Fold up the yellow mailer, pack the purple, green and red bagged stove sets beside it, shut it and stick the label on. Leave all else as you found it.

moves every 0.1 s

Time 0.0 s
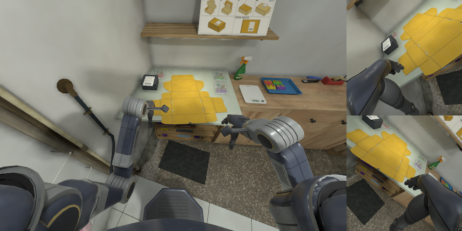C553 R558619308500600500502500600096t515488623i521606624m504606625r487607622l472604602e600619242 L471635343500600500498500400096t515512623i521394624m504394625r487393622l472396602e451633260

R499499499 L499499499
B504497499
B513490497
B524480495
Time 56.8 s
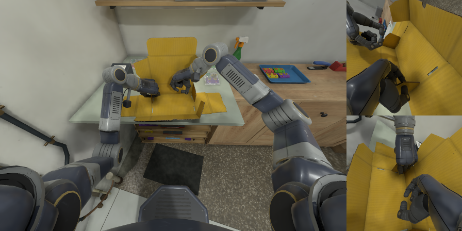C553 R508605358500600500410500544008t517531606i518564608m506543571r490541563l479539557e587580301 L471620365495591542401501487000t516464606i519450607m507454561r490457556l478459551e438620285

R522479500502498501500m500500502 L498525502
R536483505504496502500t499492502m500500502r500500502l500500501 L498525502
R547493509505495502500l500500501e525505482 L498525502
R553502510507494503500l500500501e526510478
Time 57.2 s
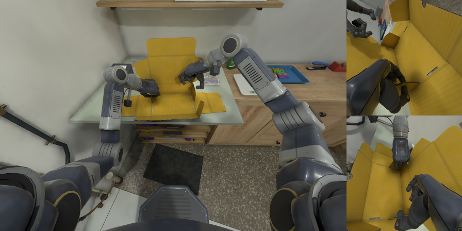C553 R522598360497600506408495540033t515514609i515580611m506543574r490541566l479539559e595580298 L471621366495591542401501486000t516465606i520451607m507454560r490457556l478459551e437620287

R556508511507493504500e523515476
R555511510506493503500e518514478
R550517509504495501500e514513480
R546523507502497500500e511512482
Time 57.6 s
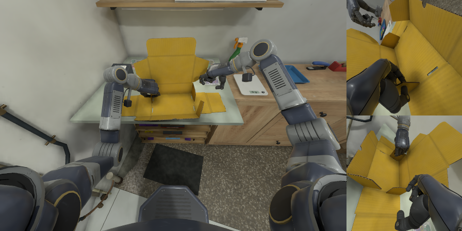C553 R546602364492599515406487530033t515514609i515580611m506543574r490541566l479539559e603586288 L471621366495591542401500486000t516465606i520451607m507454560r490457556l478459551e437620287

R544526506502498499500
R543527506
R532527504501499499500
R517527503
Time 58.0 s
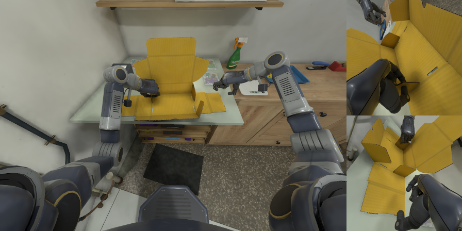C553 R564614366491598517405487528033t515514609i515580611m506543574r490541566l479539559e605591283 L471621366494591542401500486000t516465606i520451607m507454560r490457556l478459551e437620287

R505526503
R499525502e499508496
R497518502
R498508502
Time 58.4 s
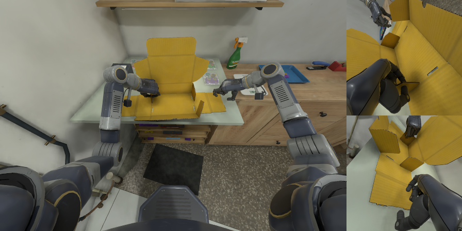C553 R566623366492598517405487528033t515514609i515580611m506543574r490541566l479539559e605595281 L471620366495591542401500486000t516465606i520451607m507454560r490457556l478459551e437619287

hold
hold
hold
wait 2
R498501504
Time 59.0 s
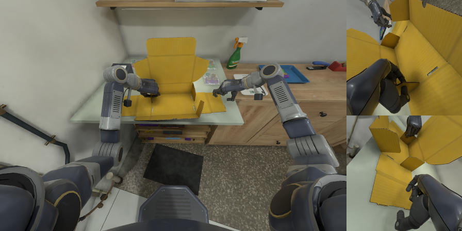C553 R566624366492598517405487528033t515514609i515580611m506543574r490541566l479539559e605595281 L471620366495591542401500486000t516465606i520451607m507454560r490457556l478459551e437619287

hold
hold
hold
R497506502
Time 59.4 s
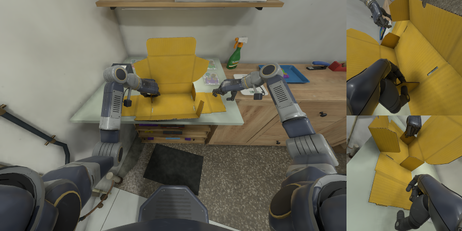C553 R565624366492598517405487528033t515514609i515580611m506543574r490541566l479539559e604595281 L471620366495591542401500486000t516465606i520451607m507454560r490457556l478459551e437619287

R495512503
R494514503
R495513503
R497509502
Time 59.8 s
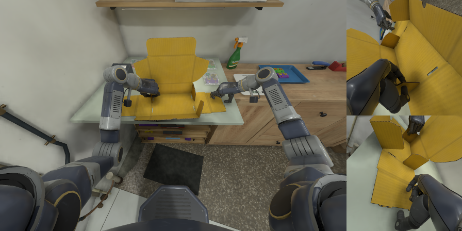C553 R564629367492598517405487528033t515514609i515580611m506543574r490541566l479539559e603597281 L471620366495591542401500486000t516465606i520451607m507454560r490457556l478459551e437619287

R498504502
hold
hold
R494502502
R491503502t500499501
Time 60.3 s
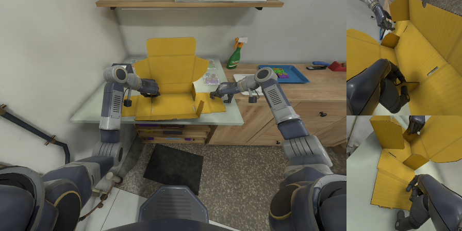C553 R563629367492598517405488528033t515514609i515580611m506543574r490541566l479539559e603597281 L471620366494591542401500486000t516465606i520451607m507454560r490457556l478459551e437619287

R489503501
R489503501
hold
Rt502501500
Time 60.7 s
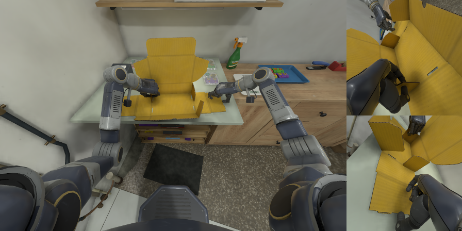C553 R561629367493598517405488528035t513512610i515580611m506543574r490541566l479539559e602598282 L471621367494591542401500486000t516465606i520451607m507454560r490457556l478459551e437619287

R494502502
R494500502t503502500
R495497501
R495494501t503503499
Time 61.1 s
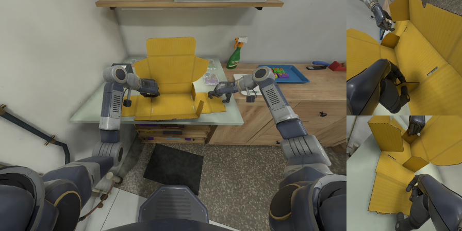C553 R560627367493598517405488528036t514511611i515580611m506543574r490541566l479539559e602598282 L471620366494591542401500486000t516465606i520451607m507454560r490457556l478459551e437619287

R494490501t503504498
R494487501t503505498
R494491501t503505497
Rt503505497
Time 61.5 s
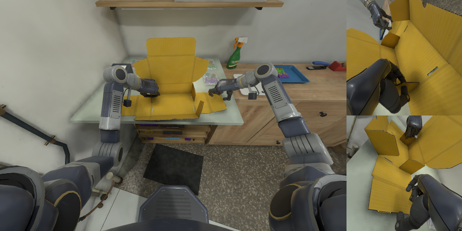C553 R560623367492598517405488528035t515512610i515580611m506543574r490541566l479539559e602596282 L470620366494591542401500486000t516465606i520451607m507454560r490457556l478459551e437619287

Rt503505497
Rt504505498
R493498502
R490488502e503492502
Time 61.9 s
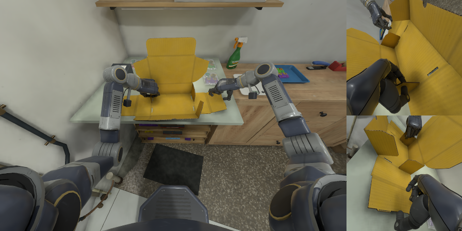C553 R560622367492598517405488528035t517512609i515580611m506543574r490541566l479539559e602596283 L470620366494591542401500486000t516465606i520451607m507454560r490457556l478459551e437619287

R486476501t502505498
R482469500
R479467500
R476468501
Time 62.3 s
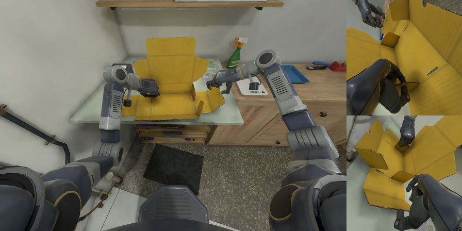C553 R554609366492598517405488528032t517515608i515580611m506543574r490541566l479539559e603590286 L471621366495591542401500486000t516465606i520451607m507454559r490457556l478459551e437619287

R473470501
R471472500t500501500
R470476500499501501500e495487511
R470481500498500506500t498498502e494493509
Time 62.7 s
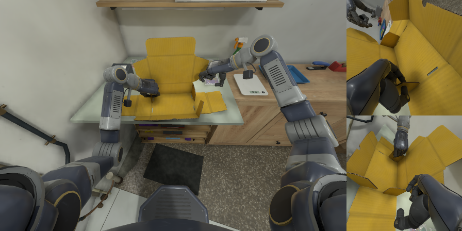C553 R541597365491598516405486528031t518516608i515580611m506543574r490541566l479539559e601584291 L471621366495591542401500486000t516465606i520451607m507454559r490457556l478459551e437620287

R469486500498499510500t498497502e491501508
R469491500497498511500e489506507
R468495500497497511500t499499500e488507507
R466498500497497510500
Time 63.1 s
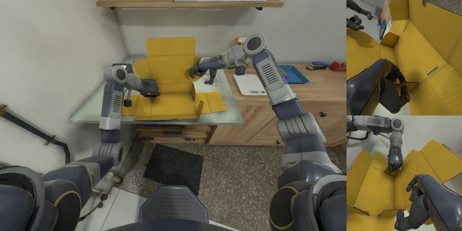C553 R527593364474596512408472526033t516514609i515580611m506543574r490541566l479539559e597586294 L471621366494591542401500486000t516465606i520451607m507454559r490457556l478459551e437620287

R470499500497497508500
R488499503498501506500
R509499507499505503500
R525497508500506501500
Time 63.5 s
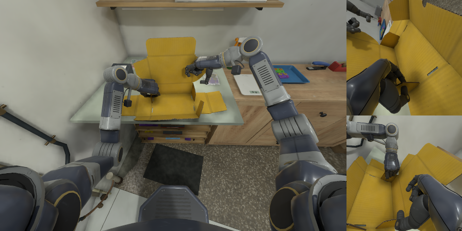C553 R525592365468594511411466529033t516514609i515580611m506543574r490541566l479539559e594588295 L471621366494591542401500486000t516465606i520451607m507454559r490457556l478459551e437620287

R533496507500506500500
R538495506500505500500e515496489
R541495504499506501500e517496487
R546497499496513502500e520502480
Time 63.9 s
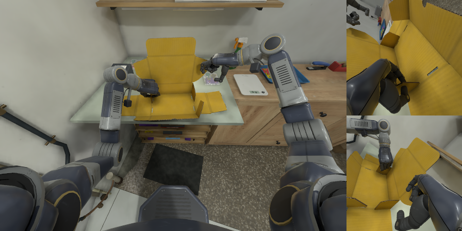C553 R543589366467594513415465538033t515514609i515580611m506543574r490541566l479539559e601587290 L471621366494591542401500486000t516465606i520451607m507454559r490457556l478459551e437619287

R550499496494520503500e522508472
R552500495493524504500e522508468
R548501495493523504500e519506471
R529501498496514503500
